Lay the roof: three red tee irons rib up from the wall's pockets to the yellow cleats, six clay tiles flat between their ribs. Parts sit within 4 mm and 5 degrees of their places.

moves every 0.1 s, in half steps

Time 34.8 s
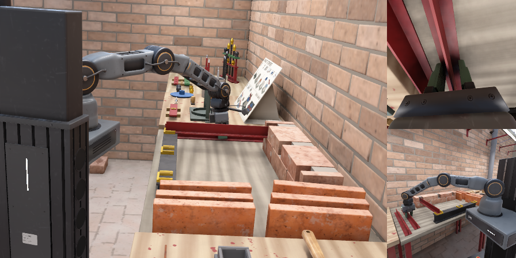C516 R537633705513599501505500400031e471551654

hold
hold
hold
hold
hold
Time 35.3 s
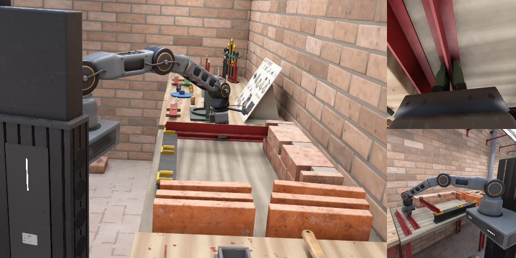C516 R537633705514599500505499400008e470551655

hold
hold
R500496500
R500480500
R500458500
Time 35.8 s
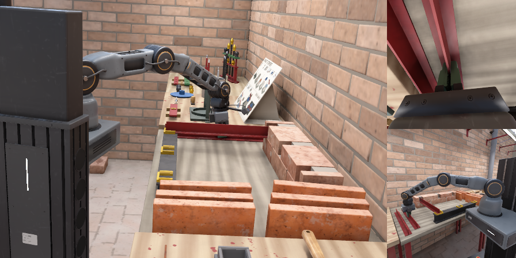C516 R537632705513599500505499400004e470550654

R502422501
R500396500
R500384500
R500388500
R500398496
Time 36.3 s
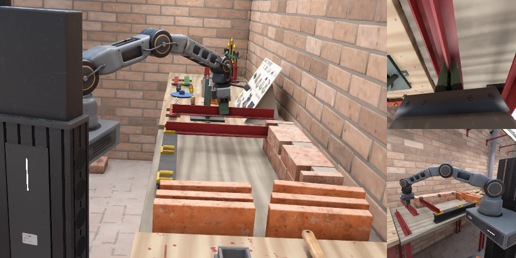C516 R537606705513599500505499400004e468536652

R500412485
R499438460
R497466435
R498484413
R497492400
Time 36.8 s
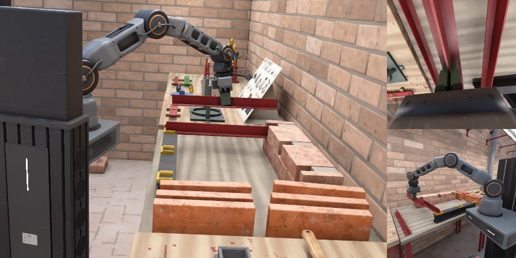C516 R537595689514599500505499400004e465519644

R495496395
R495496395
R497494395
R497494395
R495496395499502502500
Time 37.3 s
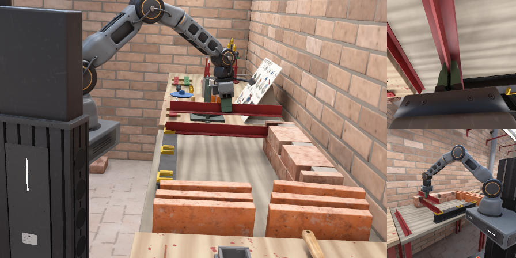C516 R536596660514599500505500400004e462506630

R495496395
R497496395
R496496397500502500500
R496496397
R497496395
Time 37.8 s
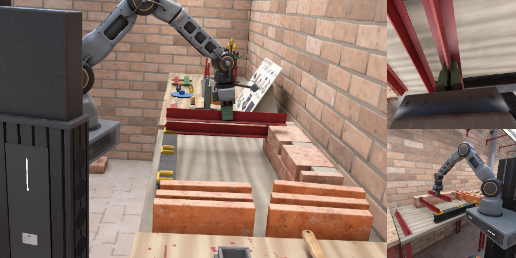C516 R535596632514599501504500400004e459500617

R497496395
R497496395
R497500400
R497506411
R497514439500502500500
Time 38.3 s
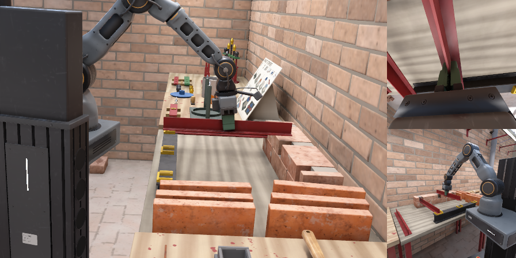C516 R534598606514599501504500400004e459498605

R497518468
R499512488
R500502496
hold
hold
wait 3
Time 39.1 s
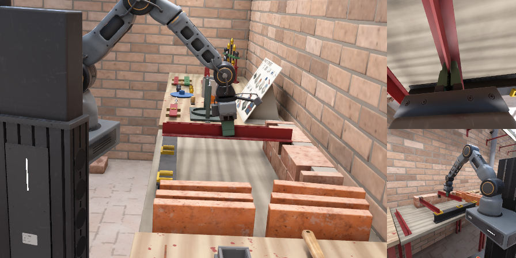C516 R534601603513599501504500400004e460500603

R502500501
R504504500
R504510502
R500514500
R500526500
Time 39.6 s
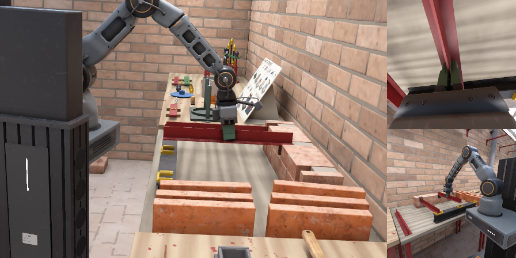C516 R535605603514599501504500400004e462501603

R502536501
R502540501
R502536501500502500500
R500524500
R497514501
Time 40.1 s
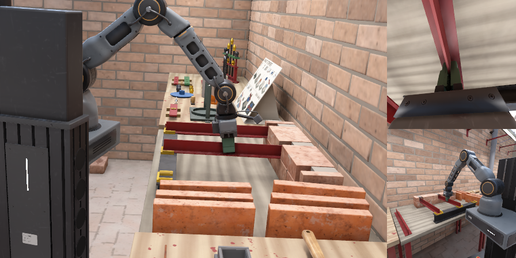C516 R535616603513599501503500400004e468507603

hold
hold
hold
R500494500
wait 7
R498500499500500500527
hold
hold
hold
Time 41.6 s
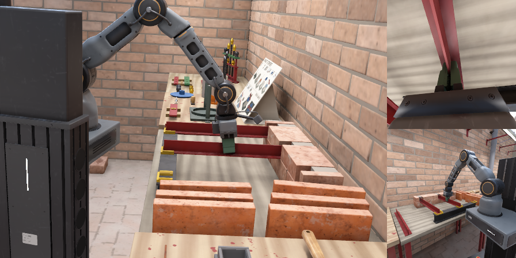C516 R535616603514599500503500400004e468507603

hold
hold
hold
hold
R499496502
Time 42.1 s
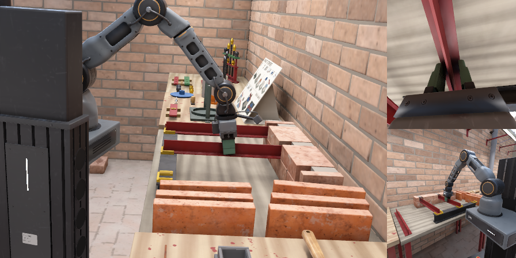C516 R535616603514599501503500400031e468507603

R499480502
R499460502
R499434506
R499422517501500498500
R499434541
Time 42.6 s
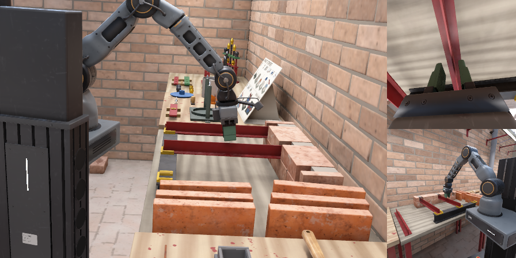C516 R535603605514599501503500400031e462501604

R498458567501498498500
R497482589
R496498601501500498500
R495506608
R495508608499500497500
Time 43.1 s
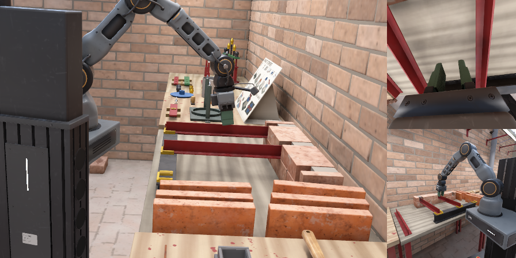C516 R534598629516599501503500400031e459499614

R494506605
R494504605501498498500
R496506606502498496500
R495506608
R493506607
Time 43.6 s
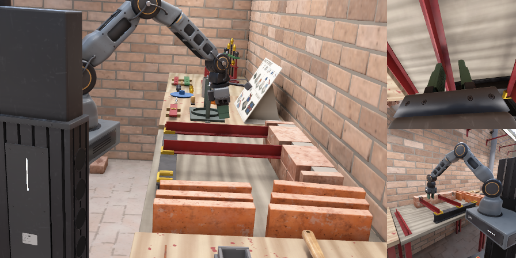C516 R533600658518598500504500400031e460504627

R494506605501500498500
R494506605
R496504606501498498500
R496504606502498496500
R494506605
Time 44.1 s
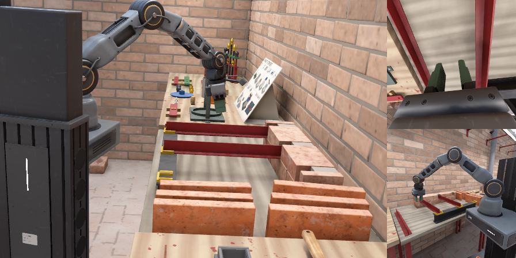C516 R531601687520598500505499400031e461513642

R494506605501500498500
R496510606
R496520601500498496500
R495536592
R496558571
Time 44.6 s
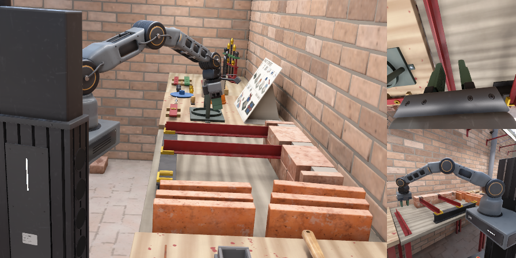C516 R530606714523597500505499400031e462532656

R498574548501500498500
R500562524
R500542509
R502520501
R502510501
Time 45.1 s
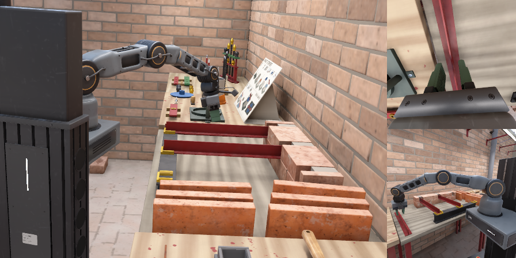C516 R530620721523597500505499400031e463547661

hold
hold
hold
hold
hold
R501512498501500498500
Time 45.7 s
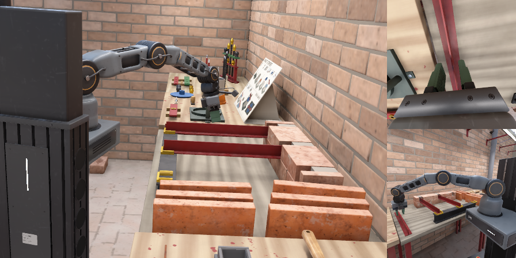C516 R530620721524597500505499400031e463547661

R499528497
R499544497
R500550500
R500546500
R500532500
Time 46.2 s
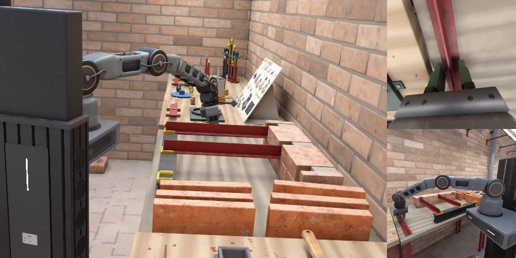C516 R530631721524597500505499400031e464554662

R500516500
R500504500
hold
hold
R500500500502500501470
hold
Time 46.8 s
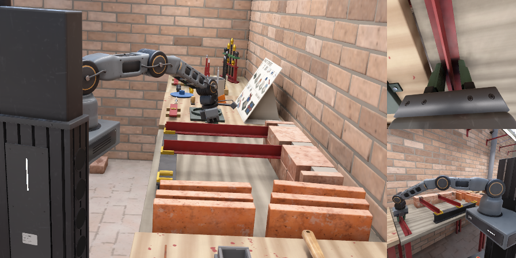C516 R530633721524597501505500400031e464555662

hold
hold
hold
hold
hold
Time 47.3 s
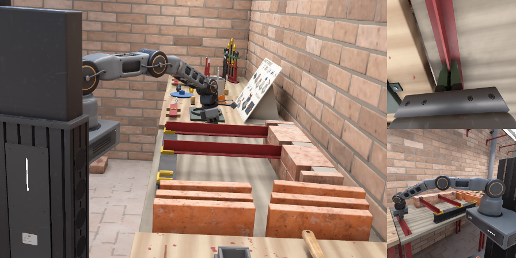C516 R530633721524597501505500400004e464555662

hold
R500496500
R500480500
R500456500
R500420500
R500392500
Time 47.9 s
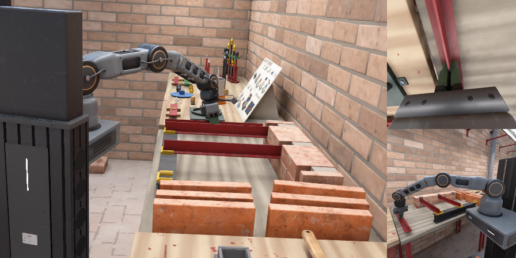C516 R530625721523597501505500400004e464548661

R499382502
R500384500
R501398494
R502414481
R501442454
